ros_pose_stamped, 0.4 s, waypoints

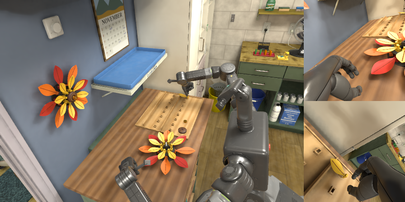R 485 -511 75, -22 -3 -98, 8 -100 1, 8, tips 15 31 125, 15 63 126, 7 44 74, -10 40 67, -21 39 60. L 533 248 63, -8 -37 -93, -78 60 -17, 26, tips 15 -26 124, 24 -68 126, 6 -67 125, -10 -40 66, -21 -39 60. Base. Camera 145 752 920, 38 -73 -57, -90 -42 -6
right_pose: {position: {x: 0.4851, y: -0.5107, z: 0.0753}, orientation: {x: 0.993, y: 0.041, z: -0.110, w: 0.010}}
right_gripper: {position: 0.0078}
right_thumb: {thumb_x: 0.0150, thumb_y: 0.0305, thumb_z: 0.1245}
right_index: {index_x: 0.0151, index_y: 0.0631, index_z: 0.1256}
right_middle: {middle_x: 0.0067, middle_y: 0.0436, middle_z: 0.0739}
right_ring: {ring_x: -0.0102, ring_y: 0.0404, ring_z: 0.0665}
right_little: {little_x: -0.0213, little_y: 0.0389, little_z: 0.0597}
left_pose: {position: {x: 0.5334, y: 0.2478, z: 0.0633}, orientation: {x: 0.419, y: -0.887, z: 0.152, w: 0.119}}
left_gripper: {position: 0.0264}
left_thumb: {thumb_x: 0.0150, thumb_y: -0.0261, thumb_z: 0.1245}
left_index: {index_x: 0.0235, index_y: -0.0675, index_z: 0.1257}
left_middle: {middle_x: 0.0062, middle_y: -0.0674, middle_z: 0.1251}
left_ring: {ring_x: -0.0097, ring_y: -0.0400, ring_z: 0.0663}
left_little: {little_x: -0.0213, little_y: -0.0391, little_z: 0.0597}
base: {forward: 0.0000, left: 0.0000, turn_left: 0.000}

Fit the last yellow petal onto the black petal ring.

right_pose: {position: {x: 0.4892, y: -0.5386, z: 0.0613}, orientation: {x: 0.993, y: 0.039, z: -0.109, w: 0.012}}
right_gripper: {position: 0.0087}
right_thumb: {thumb_x: 0.0152, thumb_y: 0.0308, thumb_z: 0.1248}
right_index: {index_x: 0.0149, index_y: 0.0631, index_z: 0.1255}
right_middle: {middle_x: 0.0066, middle_y: 0.0436, middle_z: 0.0741}
right_ring: {ring_x: -0.0103, ring_y: 0.0405, ring_z: 0.0665}
right_little: {little_x: -0.0209, little_y: 0.0388, little_z: 0.0598}
left_pose: {position: {x: 0.5332, y: 0.2480, z: 0.0634}, orientation: {x: 0.419, y: -0.887, z: 0.152, w: 0.119}}
left_gripper: {position: 0.0259}
left_thumb: {thumb_x: 0.0152, thumb_y: -0.0265, thumb_z: 0.1241}
left_index: {index_x: 0.0236, index_y: -0.0676, index_z: 0.1260}
left_middle: {middle_x: 0.0062, middle_y: -0.0675, middle_z: 0.1251}
left_ring: {ring_x: -0.0097, ring_y: -0.0400, ring_z: 0.0666}
left_little: {little_x: -0.0210, little_y: -0.0393, little_z: 0.0598}
base: {forward: -0.0002, left: -0.0001, turn_left: 0.000}
